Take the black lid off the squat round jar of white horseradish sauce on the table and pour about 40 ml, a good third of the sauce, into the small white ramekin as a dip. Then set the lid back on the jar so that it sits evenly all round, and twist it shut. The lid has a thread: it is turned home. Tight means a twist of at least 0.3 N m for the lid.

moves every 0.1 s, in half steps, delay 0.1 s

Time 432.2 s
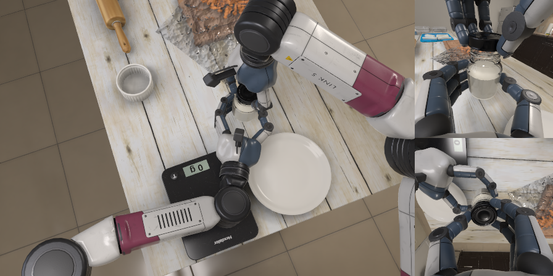C571 R518661332501600502454499589043t500470644i523520646m500530646r477519646e582626291 L518679331518514597598500482052t500535644i523465646m500466646r477467646e435654246

R501474497503504503500
R504468499508508505500
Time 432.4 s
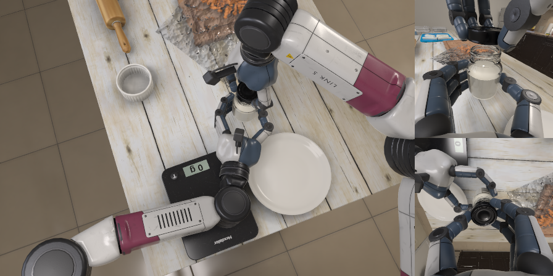C571 R518659332501600502454498589043t500470644i523520646m500530646r477519646e581625290 L518679331518514597598500482052t500535644i523465646m500466646r477467646e435654246

R506470500516514507500 L494498500
R506476500521518511500 L484496502
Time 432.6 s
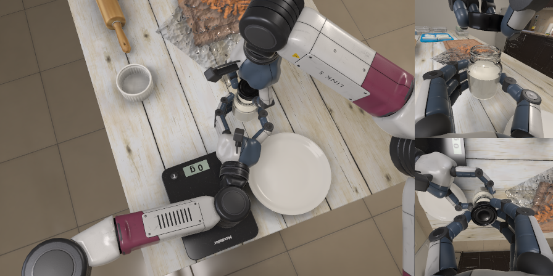C571 R518656332498600506458494590043t500470644i523520646m500530646r477519646e583624289 L518679331518514597598500482052t500535644i523465646m500466646r477467646e435654246

R509482501522520513500 L468496506
R511484500523520515500 L454496509
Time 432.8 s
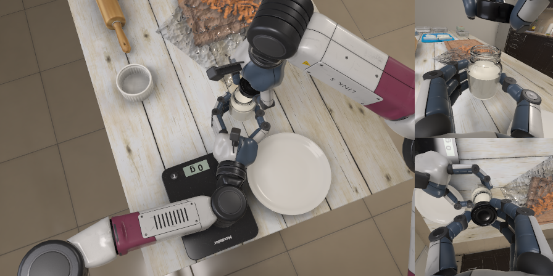C571 R519653332495599515465484592043t500470644i523520646m500530646r477519646e587622289 L515679331518514597598500482052t500535644i523465646m500466646r477467646e434654245

R513488501524522517500 L435494510
R515490501522522517500 L425492512
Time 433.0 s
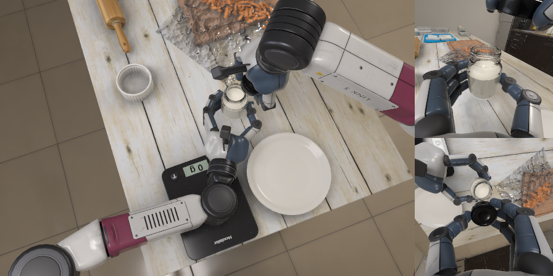C571 R520652333491597524473475593043t500470644i523520646m500530646r477519646e592621288 L510678332518514597598500482052t500535644i523465646m500466646r477467646e430653243

R519492504520520518500 L420490514
R521494505521518520500 L416492516
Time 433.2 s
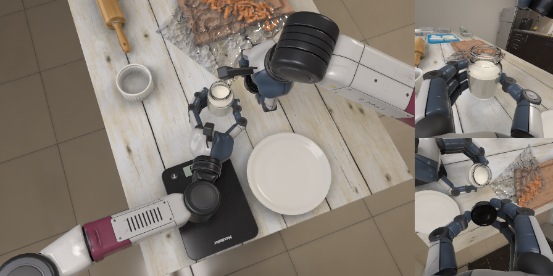C571 R522651333487594532483466592043t500469644i523520646m500530646r477519646e598621287 L501678334518514597598500482052t500535644i523465646m500466646r477467646e425653240

R526494505521518520500 L414494516500498504500
R529494508520518518500 L415494514497494510500
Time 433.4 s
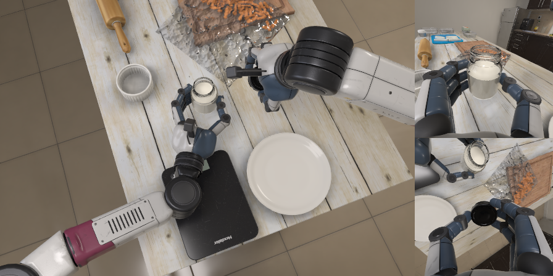C571 R524650334483590541492458590043t500469644i523520646m500530646r477519646e604622286 L492677336518514597598501482052t500535644i523465646m500466646r477467646e419652236

R531496509517516517500 L415494514495492515500
R531498509512512515500 L416494516492490518500e480470476
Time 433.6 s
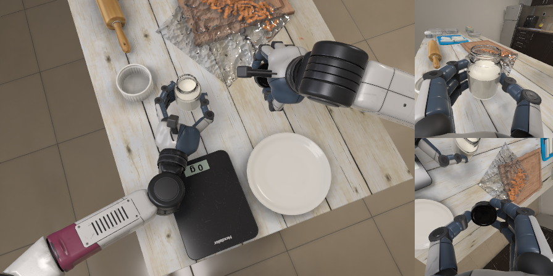C571 R527649335480585548501451587043t500469644i523520646m500530646r477519646e610623285 L483676337515516598599505485052t500535644i523465646m500466646r477467646e415650232

R527500509508508510500 L419496517490488523500
R517500506504504505500t500531489m500479494 L420498514489486526500
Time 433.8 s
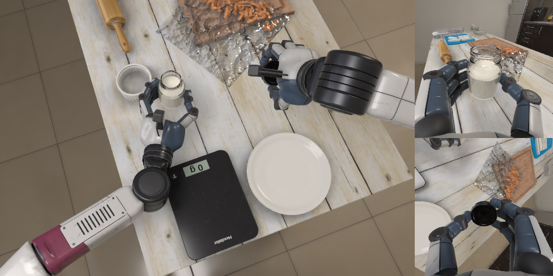C571 R530649336478582553507448585043t500469644i523520646m500530646r477519646e615624284 L474676339510520597599511488052t500535644i523465646m500466646r477467646e413647229

R510500503 L423498513487486528500
R503500501501500502500 L430498512487486528500
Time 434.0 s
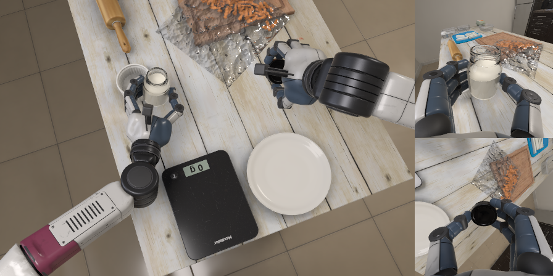C571 R532649337477581554508447584043t500469644i523520646m500530646r477519646e618625283 L467676340504524597598519491052t500535644i523465646m500466646r477467646e412642227

L436500512485486527500
L440502512483488528500
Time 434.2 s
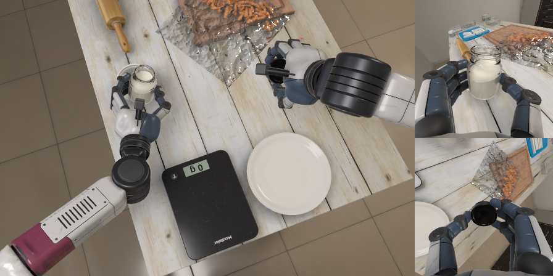C571 R532649337477581554509446584043t500469644i523520646m500530646r477519646e618626283 L457677342495529595595531496052t500535644i523465646m500466646r477467646e413637227

L446504510483488528500
L450506509483488528500
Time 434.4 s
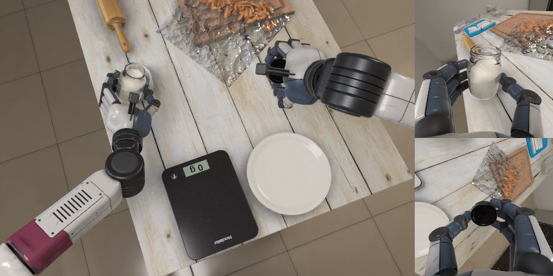C571 R532649337477581554509446584043t500469644i523520646m500530646r477519646e618626283 L451677343488535593591540497052t500535644i523465646m500466646r477467646e415632227

L456510509482490526500
L462512508483490524500
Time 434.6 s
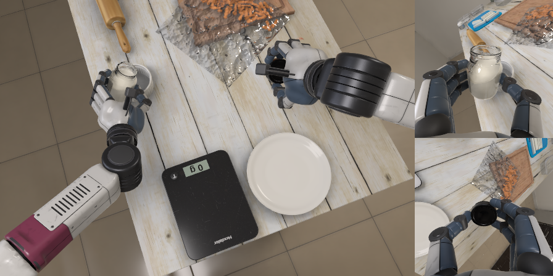C571 R532649337477581554509446584043t500469644i523520646m500530646r477519646e618626283 L446678344480539590587549498052t500535644i523465646m500466646r477467646e418628228

L472512505485492521500
L480512504488494518500
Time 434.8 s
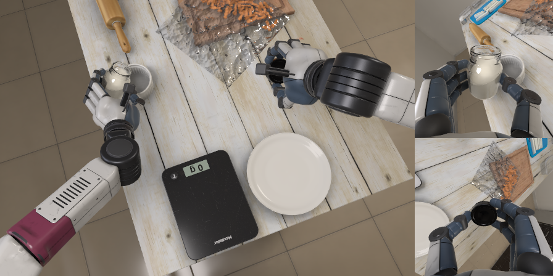C571 R532649337477581554509446584043t500469644i523520646m500530646r477519646e618626283 L442680345474542587583556498052t500535644i523465646m500466646r477467646e421626229

L488512502492496512500
L494508502494496507500
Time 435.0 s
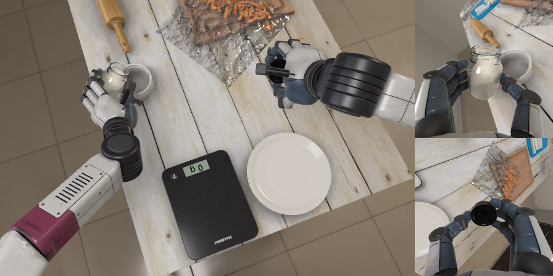C571 R532649337477581554509446584043t500469644i523520646m500530646r477519646e618626283 L440681345470544584579561496052t500535644i523465646m500466646r477467646e423624230

L498504501
hold
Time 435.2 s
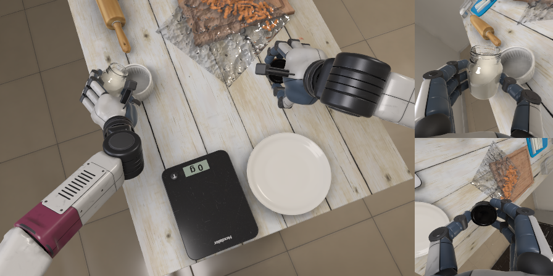C571 R532649337477581554509446584043t500469644i523520646m500530646r477519646e618626283 L439682345468545584578562496052t500535644i523465646m500466646r477467646e425624231

hold
hold
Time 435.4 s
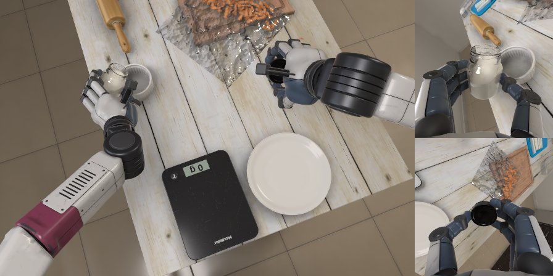C571 R532649337477581554509446584043t500469644i523520646m500530646r477519646e618626283 L439682345468545583578562496052t500535644i523465646m500466646r477467646e425624232

hold
hold
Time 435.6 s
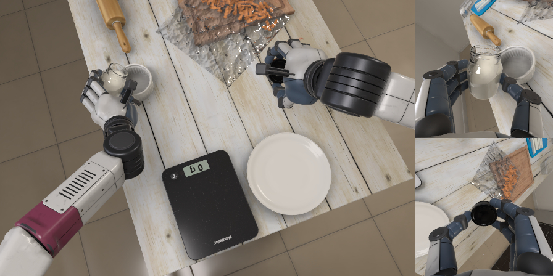C571 R532649337477581554509446584043t500469644i523520646m500530646r477519646e618626283 L439683345468545583578562496052t500535644i523465646m500466646r477467646e425624232

hold
hold
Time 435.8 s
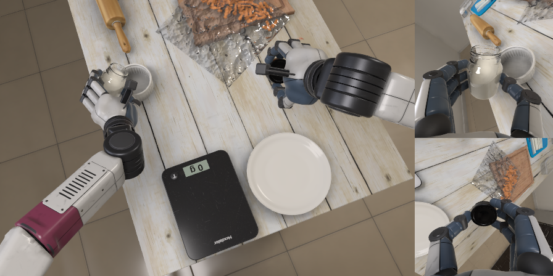C571 R532649337477581554509446584043t500469644i523520646m500530646r477519646e618626283 L439683345468545583578562496052t500535644i523465646m500466646r477467646e425624232

hold
hold
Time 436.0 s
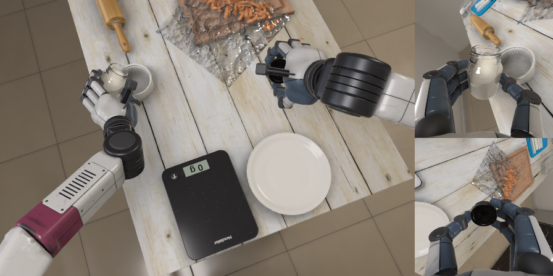C571 R532649337477581554509446584043t500469644i523520646m500530646r477519646e618626283 L439683345468545583578562496052t500535644i523465646m500466646r477467646e425624232

hold
L497498499495500504500
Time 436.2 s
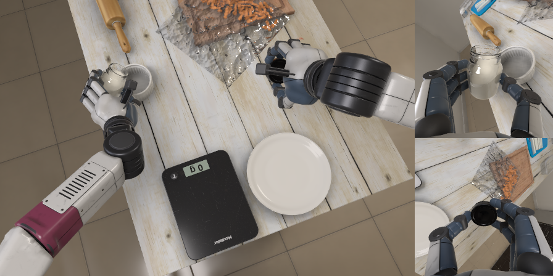C571 R532649337477581554509446584043t500469644i523520646m500530646r477519646e618626283 L439683345468545583578562496052t500535644i523465646m500466646r477467646e425624232

L496496500493500509500
L494496500489500517500
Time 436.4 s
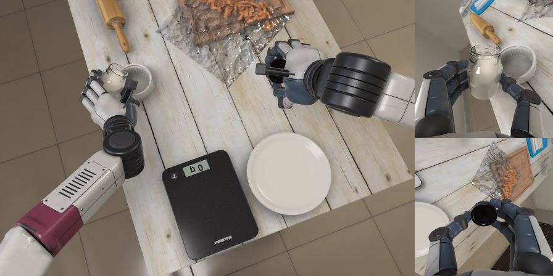C571 R532649337477581554509446584043t500469644i523520646m500530646r477519646e618626283 L439683345467546582577564495052t500535644i523465646m500466646r477467646e426624232

L494496500485500521500e523488508
L496496500483500522500
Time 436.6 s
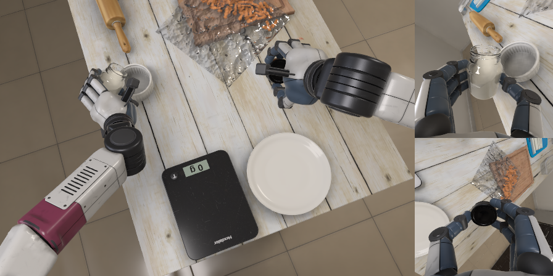C571 R532649337477581554509446584043t500469644i523520646m500530646r477519646e618626283 L438682345464547580572569492052t500535644i523465646m500466646r477467646e428623232

L498494501485500521500
L498494501486500518500
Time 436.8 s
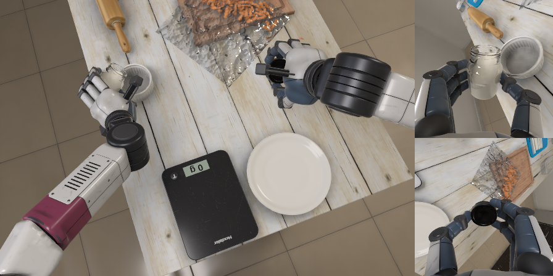C571 R532649337477581554509446584043t500469644i523520646m500530646r477519646e618626283 L437682345460550577567573487052t500535644i523465646m500466646r477467646e430621233

L500494500488500518500
L502494499489500515500
